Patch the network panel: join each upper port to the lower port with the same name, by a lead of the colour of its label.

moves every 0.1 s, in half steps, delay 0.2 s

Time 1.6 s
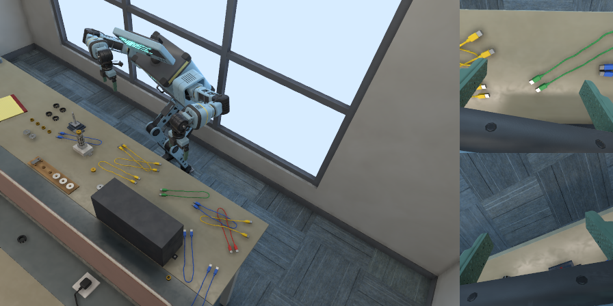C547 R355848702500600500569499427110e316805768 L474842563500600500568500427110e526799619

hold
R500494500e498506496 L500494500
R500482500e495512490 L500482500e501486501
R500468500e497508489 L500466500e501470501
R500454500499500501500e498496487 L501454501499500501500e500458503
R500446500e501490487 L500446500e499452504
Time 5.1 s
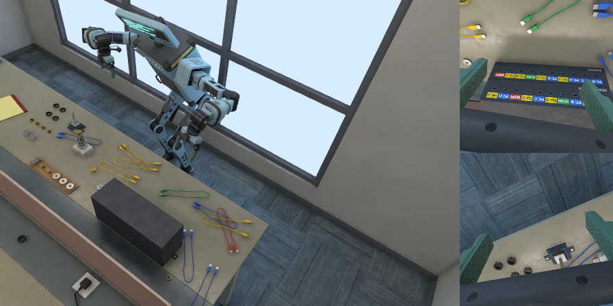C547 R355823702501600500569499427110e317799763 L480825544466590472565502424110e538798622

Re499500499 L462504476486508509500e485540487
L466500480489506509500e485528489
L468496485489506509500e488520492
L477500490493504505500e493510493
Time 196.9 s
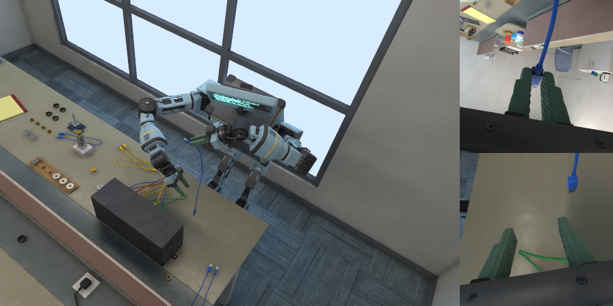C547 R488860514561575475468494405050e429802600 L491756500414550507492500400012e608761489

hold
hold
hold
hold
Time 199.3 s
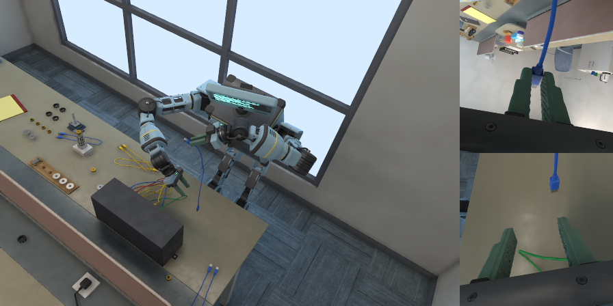C547 R488860514561575475468494405050e429802600 L491756500414550507492500400012e608761489

hold
hold
hold
hold
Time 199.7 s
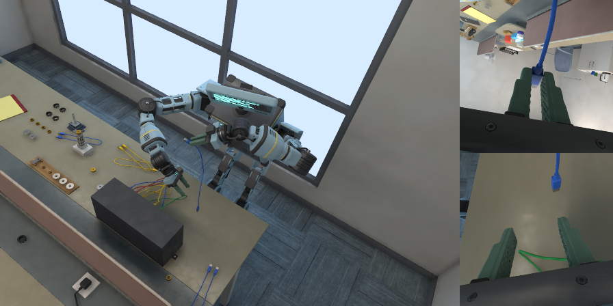C547 R488860514561575475468494405050e429802600 L491756500414550507492500400012e608761489

hold
hold
hold
hold
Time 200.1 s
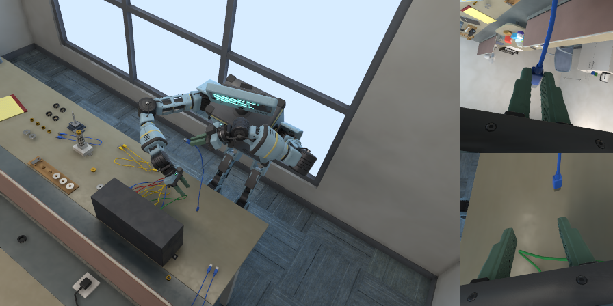C547 R488860514561575475468494405050e429802600 L491756500414550507492500400012e608761489

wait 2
R510494471503486497500
R521486444505474494500
R528484433507470493500
R525484439507470495500
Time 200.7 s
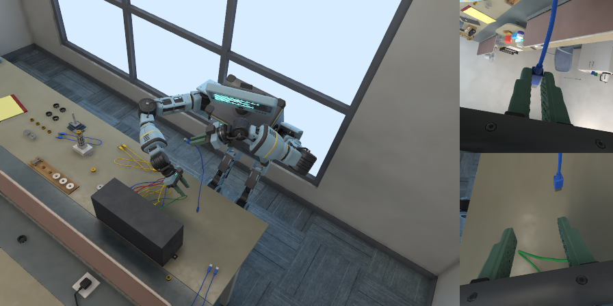C547 R490859510564574480475495403050e434805591 L491756500414550507492500400012e608761489

R517490464504482496500
R505496488501494499500
hold
hold
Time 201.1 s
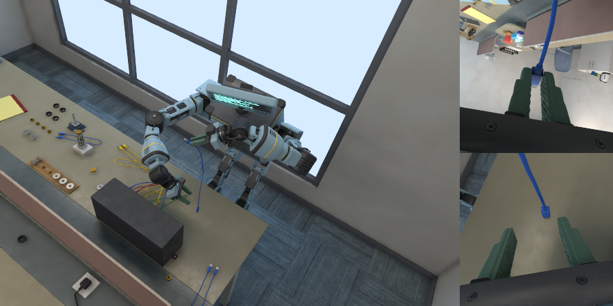C547 R494857500569572495492500400050e442807578 L491756500414550507492500400012e608761489

hold
hold
R500500500
hold
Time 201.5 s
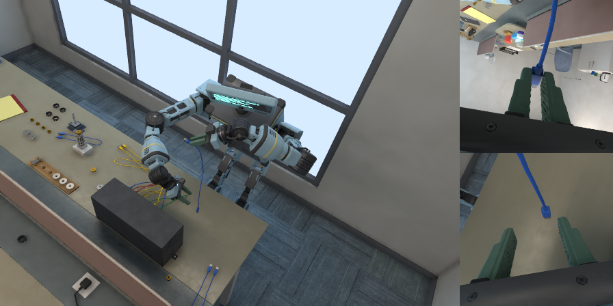C547 R494856500569572495492500400050e442807578 L491756500414550507492500400012e608761489

hold
R512518492500506500500
R525538487499510499500
R535550486500512497500e509522490
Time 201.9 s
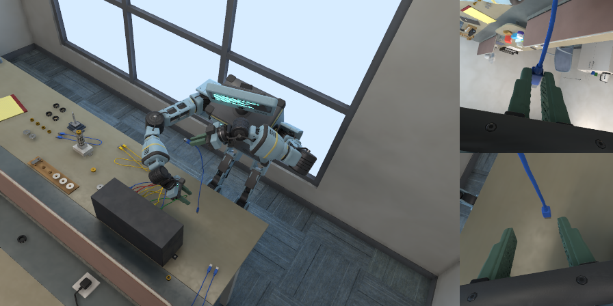C547 R494857500569572494491500400050e442808578 L491756500414550507492500400012e608761489

R536550484500514497500
R533542487500512500500
R526530492500510500500
R515516495499506499500
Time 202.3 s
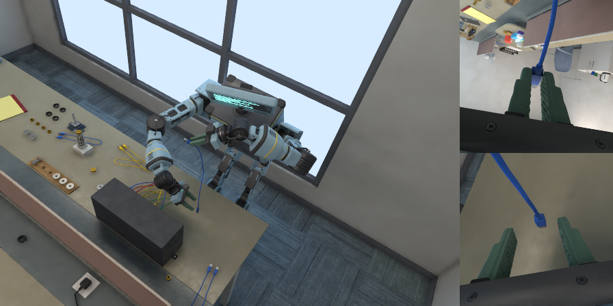C547 R502867496569571488482500402050e445813576 L491756500414550507492500400012e608761489

hold
hold
R499500499500500500460
R500500500500500500460
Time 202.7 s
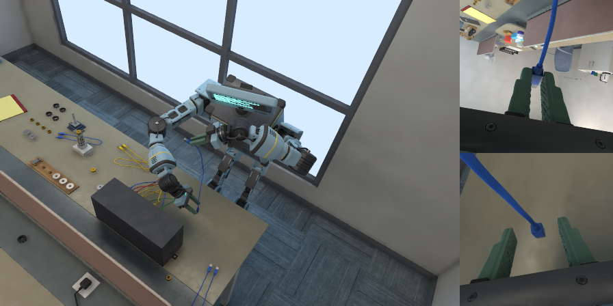C547 R504870495569571485478500402050e445814576 L491756500414550507492500400012e608761489

R500500500500500500460
R500500500500500500468
hold
hold
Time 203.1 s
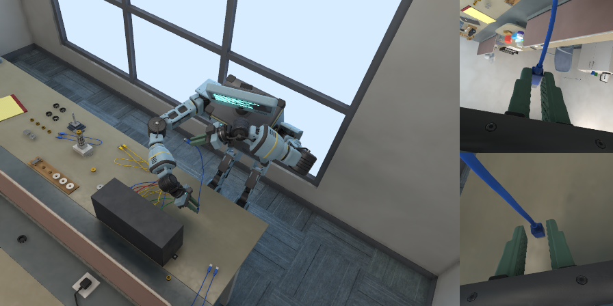C547 R504870495569571485478500402014e445814576 L491756500414550507492500400012e608761489

R500498503500500503500 L501502499500498500500
R502494507502494510500 L510518492500492497500e507506495
R505490512504488517500 L518534484500488494500e514514491
R511486518504482522500 L524550476500484492500e522516490
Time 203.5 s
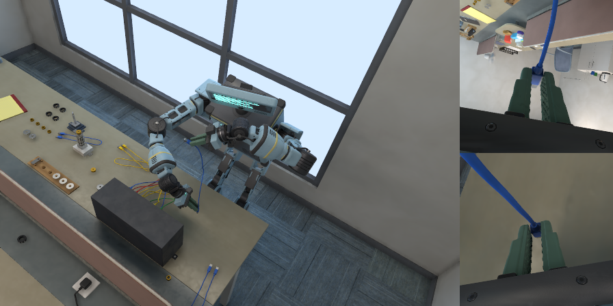C547 R504870496568572485479500402013e445812576 L491756499414550506493500400012e609762488

R511484524504480525500 L531562472499480489500e525520490
R511478524503480527500 L534568469501478487500e528526487
R513478525501478528500 L534572469502478489500
R511476524500478530500 L535572467502478489500
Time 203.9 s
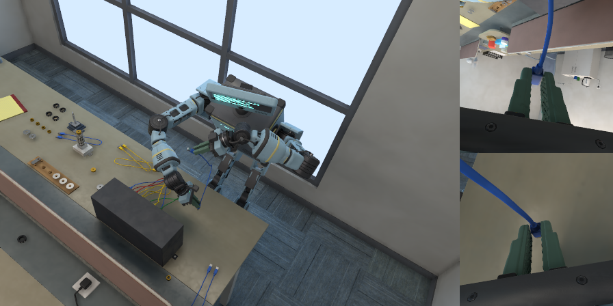C547 R507867500556583495492500400013e448803572 L497768494417556494507500400012e614766486

R510478525500478530500 L536574466502478489500
R511476524499478528500 L537572468502478489500
R511478521497478527500e531446487 L537574468502478489500e525510499
R506488508496478529500 L535572467502478489500
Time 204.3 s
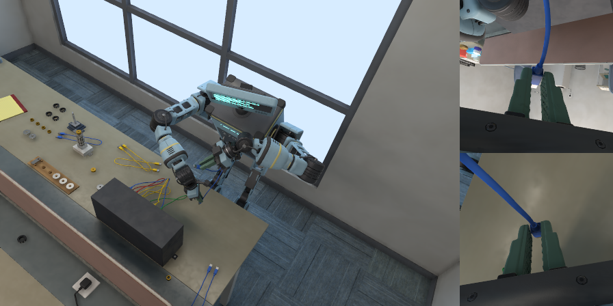C547 R509862506536593503509500400013e453791569 L505784487424563482523500403012e621771484

R498502493496478529500 L537572468504478490500
R491516481494478527500 L537574468505478488500
R480522474491480527500 L536574466505478488500
R477524471489480527500 L537572468504478490500e514518496
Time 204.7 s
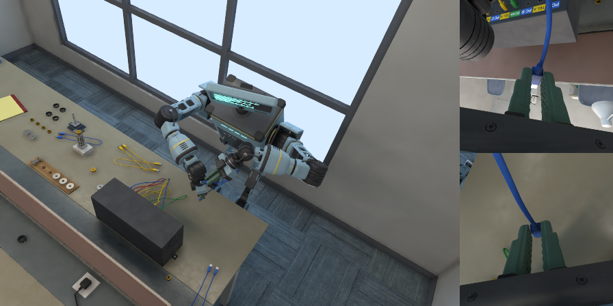C547 R510861506514599504526500403013e461785564 L513801480434569471540500408012e625774483

R477526471489478527500 L538572470505478488500e514518496
R479524470489478527500 L538570470507478490500e511518497
R479524470487478526500 L537572468507478490500e510520495
R479524470486478525500 L537572468505478491500e508524494
